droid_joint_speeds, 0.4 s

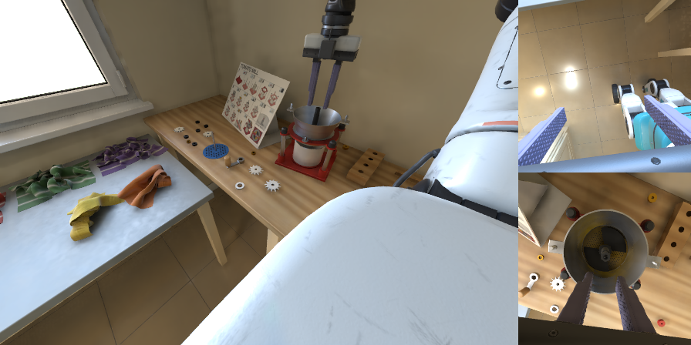R joints -6 129 -5 75 130 -90 62, 376 -577 257, 0 -1 -100, -97 -24 0, 38. L joints 3 125 39 123 -37 98 -131, 257 270 308, 0 0 -100, 0 -100 0, 128. Torso joints 392. Base. Head -46 43. Camera 128 -59 466, 51 -52 -68, -72 -70 0

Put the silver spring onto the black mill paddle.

[0.57, 0.11, -0.23, 1.18, 0.00, 0.36, 0.73, 0.68, 0.00, 0.00, 0.00, 0.01, -0.01, -0.01, 0.00, 0.00, 0.003, 0.000, 0.000, 0.000, 0.00, 0.00]
